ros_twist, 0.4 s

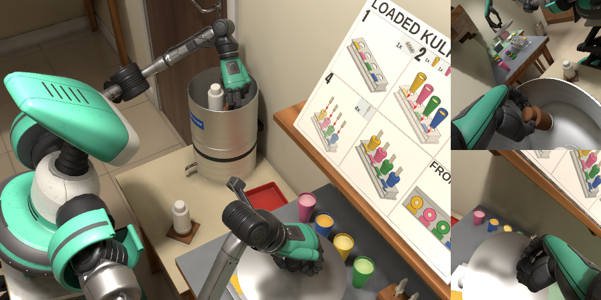R 456 -461 1025, 1 0 -100, 99 -16 1, 25, tips 15 26 124, 22 66 125, 4 67 125, -12 61 122, -28 63 109. L 635 132 896, 0 -1 -100, 19 98 -1, 28, tips 17 -26 124, 23 -69 125, 5 -69 125, -10 -43 56, -22 -41 51. Base. Camera 113 -866 1887, 31 61 -73, 88 -47 -2

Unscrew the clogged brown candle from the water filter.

right_twist: {linear: {x: 0.000, y: 0.000, z: 0.000}, angular: {x: 0.00, y: 0.00, z: 0.00}}
right_gripper: {position: 0.010}
right_thumb: {thumb_x: 0.000, thumb_y: 0.000, thumb_z: 0.000}
right_index: {index_x: 0.000, index_y: 0.000, index_z: 0.000}
right_middle: {middle_x: 0.000, middle_y: 0.000, middle_z: 0.000}
right_ring: {ring_x: 0.000, ring_y: 0.000, ring_z: 0.000}
right_little: {little_x: 0.000, little_y: 0.000, little_z: 0.000}
left_twist: {linear: {x: -0.001, y: 0.000, z: 0.002}, angular: {x: 0.01, y: -0.01, z: 0.25}}
left_gripper: {position: 0.027}
left_thumb: {thumb_x: -0.005, thumb_y: -0.004, thumb_z: 0.000}
left_index: {index_x: 0.001, index_y: -0.004, index_z: 0.000}
left_middle: {middle_x: 0.002, middle_y: -0.002, middle_z: 0.000}
left_ring: {ring_x: 0.000, ring_y: 0.008, ring_z: 0.026}
left_little: {little_x: 0.002, little_y: 0.005, little_z: 0.022}
cmd_vel: {linear: {x: 0.000, y: 0.000}, angular: {z: 0.000}}
